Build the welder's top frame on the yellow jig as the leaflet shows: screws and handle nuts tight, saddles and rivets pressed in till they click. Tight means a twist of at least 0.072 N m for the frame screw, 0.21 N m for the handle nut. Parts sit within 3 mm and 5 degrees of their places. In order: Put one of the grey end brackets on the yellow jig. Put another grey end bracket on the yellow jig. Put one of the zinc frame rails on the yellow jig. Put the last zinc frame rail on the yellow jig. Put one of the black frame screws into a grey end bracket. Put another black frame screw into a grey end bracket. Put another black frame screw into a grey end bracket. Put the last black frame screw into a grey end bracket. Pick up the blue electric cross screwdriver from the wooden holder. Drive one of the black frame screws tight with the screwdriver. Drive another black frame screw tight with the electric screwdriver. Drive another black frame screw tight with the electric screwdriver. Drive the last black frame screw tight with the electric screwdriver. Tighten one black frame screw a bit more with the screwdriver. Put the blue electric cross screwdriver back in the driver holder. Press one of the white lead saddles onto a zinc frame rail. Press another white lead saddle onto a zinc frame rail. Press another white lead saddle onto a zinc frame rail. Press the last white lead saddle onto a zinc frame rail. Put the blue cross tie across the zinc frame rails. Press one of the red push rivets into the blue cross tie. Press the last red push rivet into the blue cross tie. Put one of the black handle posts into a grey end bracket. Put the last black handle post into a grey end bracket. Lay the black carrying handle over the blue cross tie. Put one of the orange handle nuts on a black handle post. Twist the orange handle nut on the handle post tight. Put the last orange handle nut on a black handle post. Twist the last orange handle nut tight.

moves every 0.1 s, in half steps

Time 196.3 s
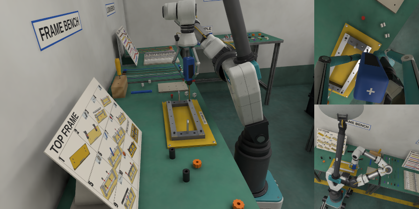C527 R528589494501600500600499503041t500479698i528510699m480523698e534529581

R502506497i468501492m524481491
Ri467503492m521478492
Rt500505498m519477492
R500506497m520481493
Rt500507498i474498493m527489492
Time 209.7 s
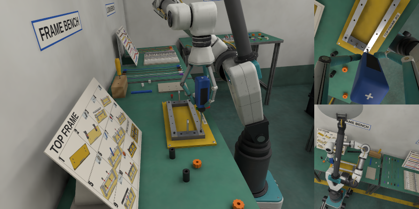C527 R530588426500600500600500502039t500479697i524513699m475516698e507509510

Rt499503499
Rt499503500
Rt499502500
Rt499502500
Rt499502499
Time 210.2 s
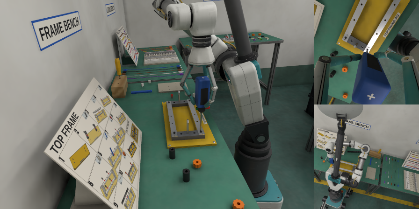C527 R530589426500600499600500502039t500479697i524513699m475516698e507509510

Rt499502499
Rt499502499
Rt499502500
Rt499503500
Rt499503500
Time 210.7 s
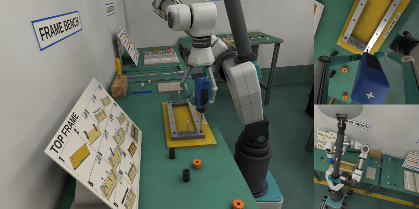C527 R530589426500600500600500502039t500479697i524513699m476516698e507509510

Rt499503499
Rt499502499
Rt499502499
Rt499502500
Rt499503500i472497492
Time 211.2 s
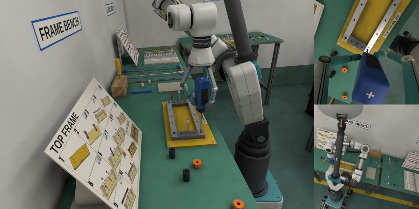C527 R530589426500600500600500502039t500479697i525512699m476517698e507509510

Rt499503500m526491493
Rt499503499
Rt499503499
Rt499503499m527490492
Rt499503499i471498492
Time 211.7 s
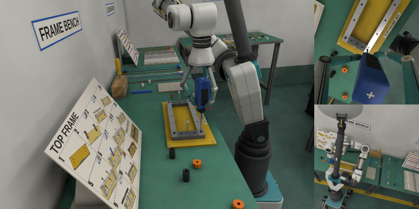C527 R530589426500600500600500503039t500479697i525512699m476517698e507509510

Rt499503499
Rt499503499m526489492
R501498498t499503499
R501492498t499503499
Rt499503499
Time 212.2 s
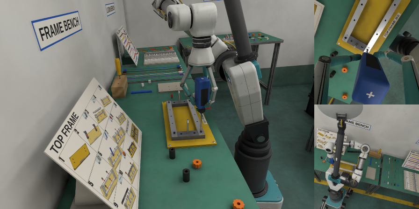C527 R530589426500600500600500503039t500479697i525512699m476517698e507509510

Rt499503499m526489492
Rt499503499
Rt499504499
Rt499504499m527490491
Rt499504499
Rt499504499
R503496500t499504499
R503498500t499504499
R501500498t499503499m527490492
R502502497t499503499
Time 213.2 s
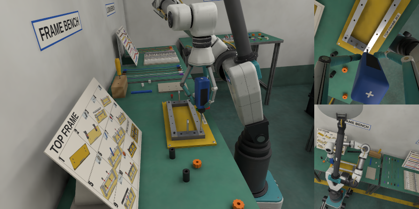C527 R530589426500600500600500502039t500479697i524513699m475516698e507509511

R502504497t499503499
Rt499504499
R501504498t499504499
Rt499503499
Rt499503499m526490492
Rt499503499
Rt499503500
R503500500t499503500i472497492m527490492
R503494500t499504499
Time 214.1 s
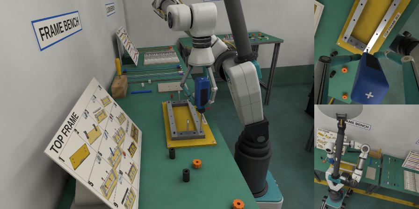C527 R530589426500600500600500502039t500479698i524512699m475516698e507509510

R503490500t499504499
Rt499504499
R502492497t499504499
Rt499504499
Rt499504499
Rt499504499m528490491
R501492498t499504499
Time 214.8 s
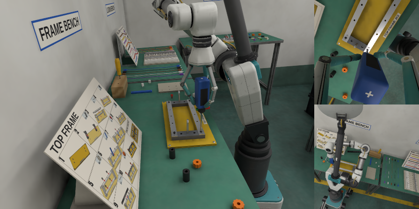C527 R530589426500600500600500502039t500479698i524513699m475515698e507509510

R501490498t499504499
R501484498t499504499m527490492
R502480497t499504499
R495470507t499504499
R482462519t499504499
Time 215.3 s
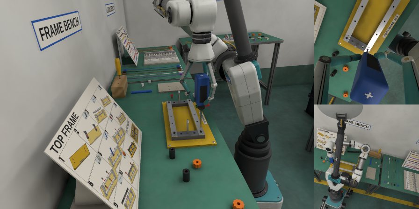C527 R529586426500600500600500502039t500479697i523514699m474514699e508508511

R462464529t499503499i473495492m528493492
R445472532t499503499i473494492
R435480522t499503499
R431486510t499503499m529493491
R431492493t499503499
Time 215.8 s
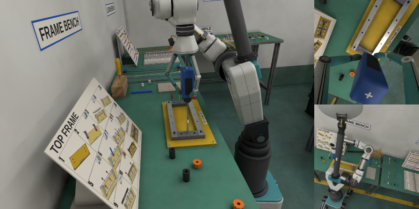C527 R516580432500600500600500502039t500479697i523514699m474514699e506511519

R433496480t499503500m529494492
R445500471t499503500
R459502468t499503499
R474502471t499503499
R482500477t499503499m529495492
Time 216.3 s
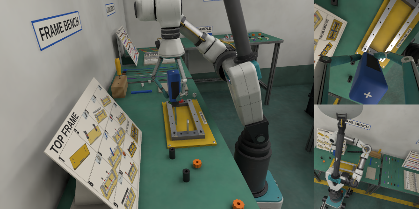C527 R505581427500600500600500502039t500479698i523514699m474514699e503514515

R489498485t499503499
Rt499503499
Rt499503499
Rt499502499
Rt499502499
Rt499502499i474494492
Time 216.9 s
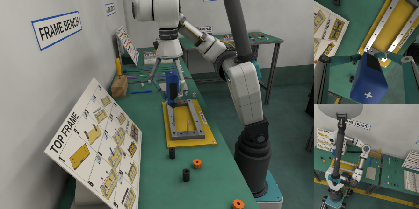C527 R504581425500600500600500502039t500479697i523514699m474515699e503514513

R502502497t499502500
R502508497t499502500i473494492m530495492
R501516496t499502499m530495491
R501518496t499503499
R502520494t499502499i474495492m529494491
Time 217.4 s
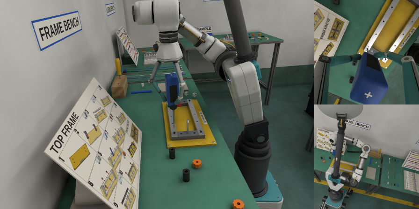C527 R504584425500600500600500502039t500479697i524513699m475516699e502515513

R502518494t499502499
R501514496t499502500i473495492
Rt499502500
Rt499502500
Rt499503499
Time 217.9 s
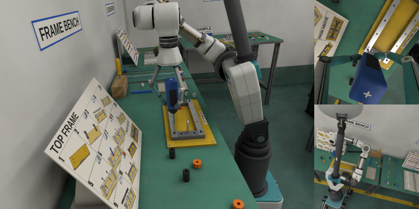C527 R503587425500600500600500502039t500479698i524513699m475515699e501517513

Rt499502499
Rt499502499
Rt499502499
R501498498t499502499
Rt499502500
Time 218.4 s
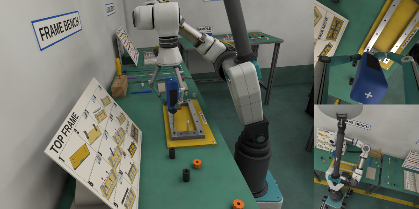C527 R503587425500600500600500502039t500479697i524513699m475515699e501517513

R501500498t499502500
R501502498t499502500
Rt499502499
R501502498t499502499
R502502497t499502499
R502504497t499502499
R501506498t499502500
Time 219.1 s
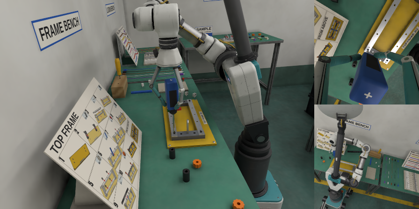C527 R503588425500600500600500502039t500479697i524513699m475515698e501517513

R501506498t499502500
R501508498t499502500
Rt499502500
Rt499502500
R501508498t499502499
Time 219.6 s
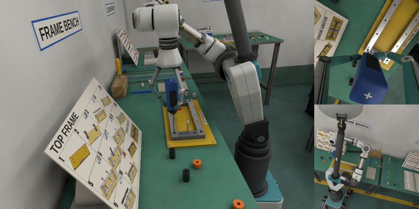C527 R503588425500600500600500502039t500479698i524513698m475515698e500517513

Rt499502499
Rt499502499
Rt499502500
Rt499502500
R502508497t499502500
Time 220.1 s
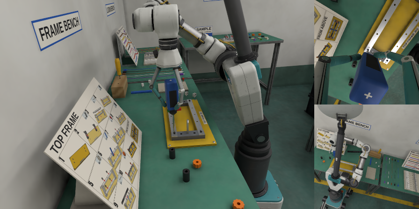C527 R503588425500600500600500502039t500479697i524513698m475515698e500517513

Rt499503499
Rt499503499
R501508498t499502499
Rt499502500
Rt499502500
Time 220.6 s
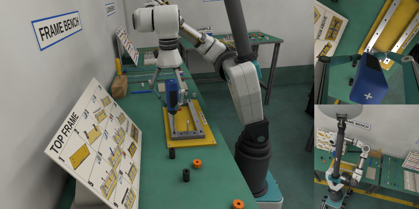C527 R503589425500600500600500502039t500479697i524513698m475515698e500518513

Rt499502500
Rt499502499
Rt499502499
Rt499502499
Rt499502500
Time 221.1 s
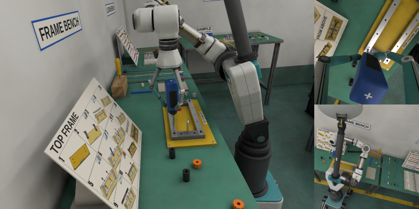C527 R503589425500600500600500502039t500479697i524513698m475515698e500518513

Rt499502500
Rt499502500
Rt499503499
Rt499503499
Rt499502499
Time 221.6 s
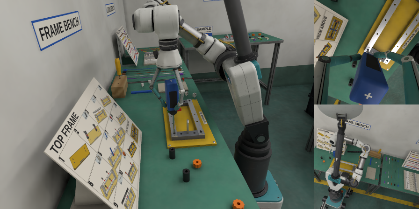C527 R503589425500600500600500502039t500479697i524513698m475515698e500518513

Rt499502500
Rt499502500
Rt499502500
Rt499502499
Rt499503499
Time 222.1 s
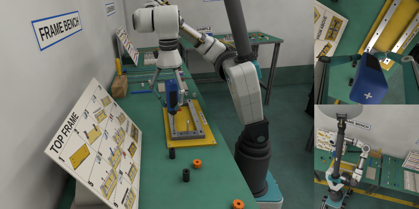C527 R503589425500600500600500502039t500479697i524513698m475515698e500518513

Rt499502499
Rt499502500
Rt499502500
Rt499502500
Rt499503499
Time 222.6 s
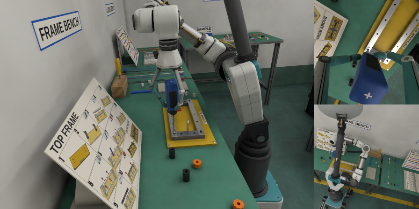C527 R503589425500600500600500502039t500479697i524513698m475515698e500518513

Rt499503499
Rt499502499
Rt499502500
Rt499502500
Rt499502500
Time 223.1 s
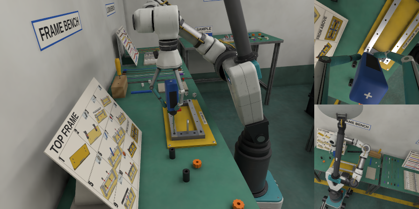C527 R503589425500600500600500502039t500479698i524513698m475515698e500518513

Rt499503499
Rt499503499
Rt499503499
Rt499502499
Rt499502499
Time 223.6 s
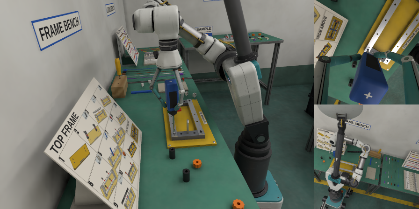C527 R503589425500600500600500502039t500479697i524513698m475515698e500518513

Rt499502499
Rt499502500
Rt499502500
Rt499502500
Rt499503499
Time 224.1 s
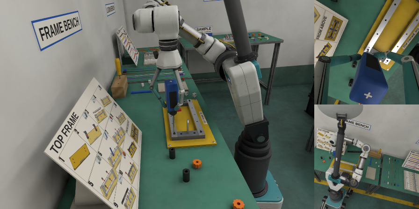C527 R503589425500600500600500502039t500479697i524513698m475515698e500518513

Rt499503499
Rt499503499
Rt499502500
Rt499502500
Rt499502499m528494492
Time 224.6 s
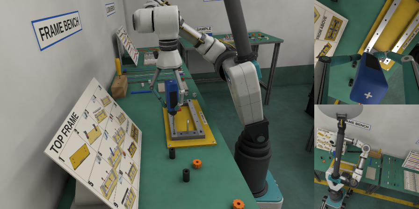C527 R503589425500600500600500502039t500479698i525512698m476516698e500518513

Rt499503499
Rt499503499i472498492m527492492
Rt499502500
Rt499502500m526490492
Rt499503499
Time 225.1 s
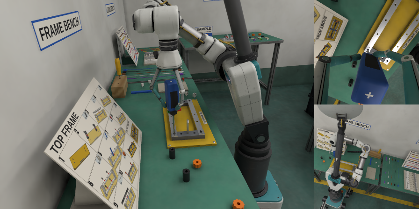C527 R503589425500600500600500503039t500479697i525510698m477518698e500518513

Rt499503499i471499492m526489492
Rt499503499m525488492
Rt499503499i470500492m525487492
Rt499503499m525486492
Rt499503499i470501492m524486492
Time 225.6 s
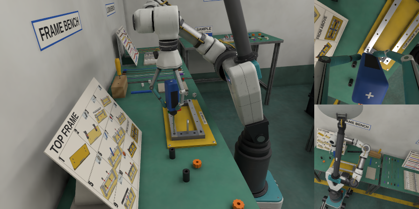C527 R503589425500600500600500503039t500479697i526510698m477518698e500518513

Rt499503499m524485492
Rt499504499
Rt499504499m524485492
Rt499504499m524484492
Rt499504499
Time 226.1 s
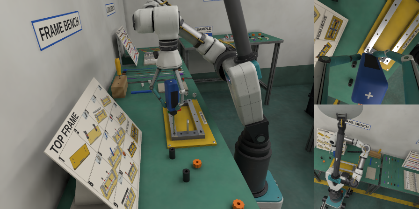C527 R503589425500600500600500503039t500479697i525510698m477518698e500518513

Rt499504499
Ri470502492m523483492
hold
hold
Rm523483492
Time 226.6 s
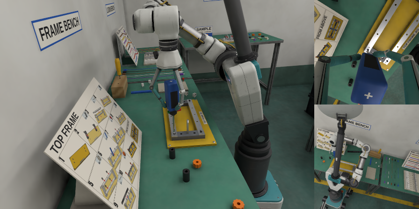C527 R503589425500600500600500503039t500479697i525510698m477517698e500518513

Ri471502493m523482492
Rt500505499
Ri473499493m525488492
Ri478493494m530496492
Rt499505499i480490494m531499492
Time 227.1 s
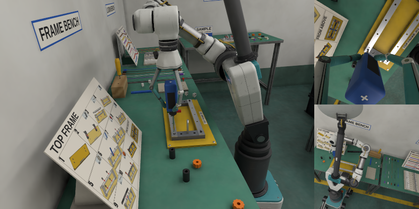C527 R503589425500600500600500502038t500479697i520516698m471509698e500518513

Rt499505499m532499492
Rt499505499
Rt499504499i475496493m529492491
Rt499504499i471500492m527486491
Rt499504499i470502492m525484491
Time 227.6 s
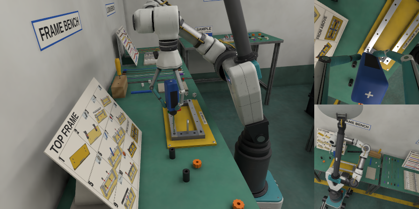C527 R503589425500600500600500503038t500479697i526510698m477517698e500518513

Rt499504499m524485492
R501498498t499504499m524485492
R501494498t499504499m523483492
R501494498t499504499m524488492
Rt499504499i475494493m528494492
